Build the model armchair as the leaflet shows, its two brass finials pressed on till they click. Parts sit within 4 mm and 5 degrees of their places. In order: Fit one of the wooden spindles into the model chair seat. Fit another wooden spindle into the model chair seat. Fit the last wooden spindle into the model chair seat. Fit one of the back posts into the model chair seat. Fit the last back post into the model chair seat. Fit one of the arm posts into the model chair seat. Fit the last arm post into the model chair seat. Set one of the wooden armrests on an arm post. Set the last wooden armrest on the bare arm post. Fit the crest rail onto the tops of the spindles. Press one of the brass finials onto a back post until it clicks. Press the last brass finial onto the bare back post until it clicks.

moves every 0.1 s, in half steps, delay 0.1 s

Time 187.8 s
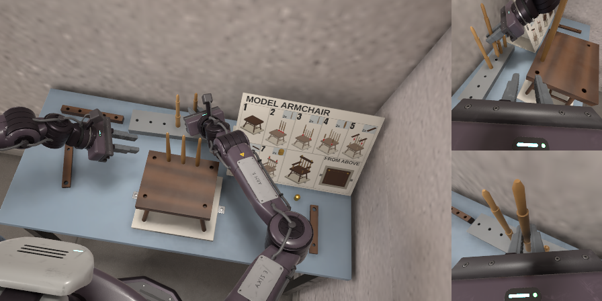C563 R501763410468559574592500540011e552699292 L463743367580558516520500402027e343686319

R562444432499508502500
R562446427500508500500e563464434
R559444425500508500500 Le502496505
R555446423500510500500
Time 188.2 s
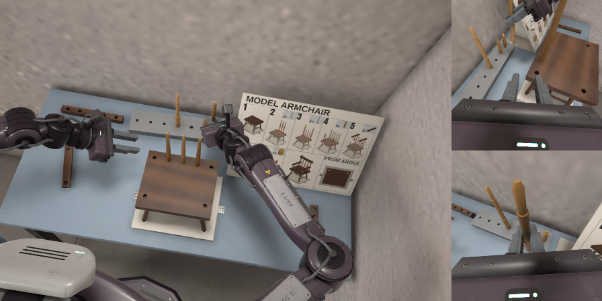C563 R516750394472559576594500534011e568692278 L463743367580558516520500402027e343686319

R555442423500512500500
R550444420500512500500
R542442418500514500500
R525442415497518501500
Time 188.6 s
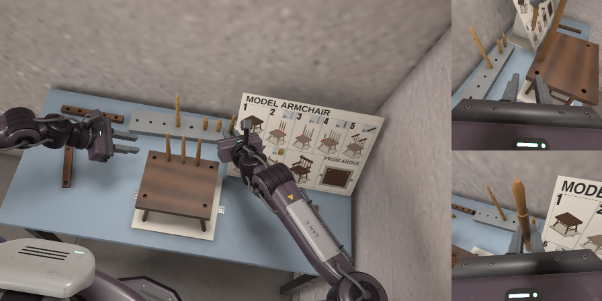C563 R526739379478559578596500527011e578686260 L463743367580558516520500402027e343685319

R505446418497520501500
R467462437500522500500
R435482461500522500500
R431496484500516500500
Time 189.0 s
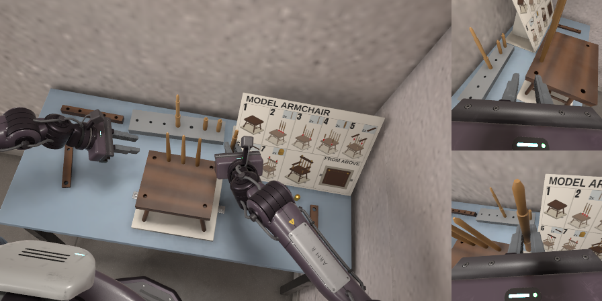C563 R526729363490559580599501512011e582682249 L463743366580558517520500402027e343685320

R448502498500510500500
R472502500
hold
R500498496500500500500
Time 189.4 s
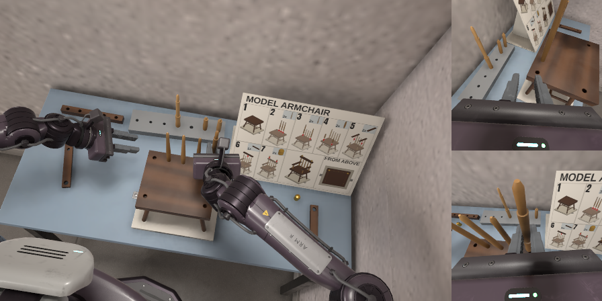C563 R515729361497559581600500503011e578680260 L463743367580558516520500402027e343685320

hold
hold
hold
hold
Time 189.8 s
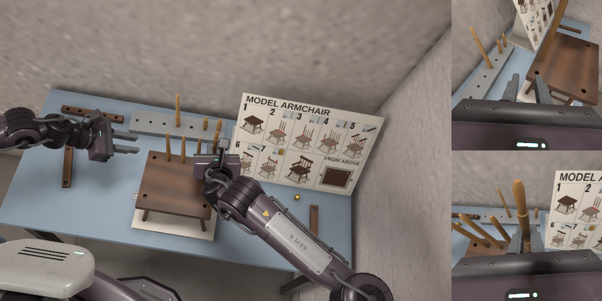C563 R515729361497559581600500503011e578680260 L463743367580558517520500402027e343685320

hold
R501500498
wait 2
R499498497
hold
R500502496
